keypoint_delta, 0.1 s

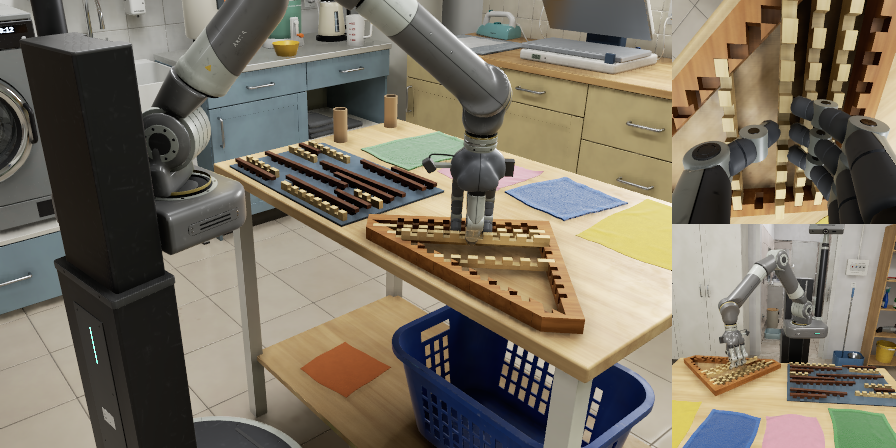R 255 553 1168, 0 99 10, 14 -10 98, 8, tips 0 -16 175, 30 15 178, 0 15 178, -30 15 178. Base. Camera 612, -1 42 91, 100 2 0

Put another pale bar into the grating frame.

R502501501501499508499501493t500513494i500493497m500492497r500492497 B500500500
